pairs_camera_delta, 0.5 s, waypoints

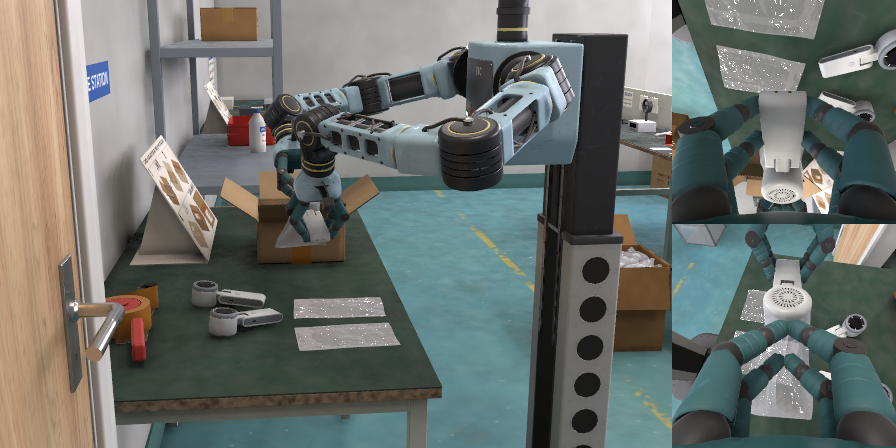R -70 -67 1630, 22 80 -56, -96 7 -27, 0, tips 19 -3 130, 19 10 131, -19 6 132, -19 -7 133. L -37 8 1503, -4 80 60, -97 11 -21, 30, tips 19 22 131, 19 -24 131, -19 -24 131, -19 22 130. Base. Camera 1328, -1 -97 -25

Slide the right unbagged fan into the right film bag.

R: position x=+0 y=+0 z=+0 thumb thumb_x=+0 thumb_y=+12 thumb_z=-6 index index_x=+0 index_y=-21 index_z=-11 middle middle_x=+0 middle_y=-23 middle_z=-12 ring ring_x=+0 ring_y=+24 ring_z=-14 | L: position x=+0 y=-26 z=-5 rotation rx=-18.8 ry=+0.7 rz=-3.2 grip=-15 thumb thumb_x=+0 thumb_y=-30 thumb_z=-13 index index_x=+1 index_y=+48 index_z=-33 middle middle_x=+0 middle_y=+47 middle_z=-30 ring ring_x=+1 ring_y=-44 ring_z=-29 | base forward=+0 left=+0 turn_left=+0.0
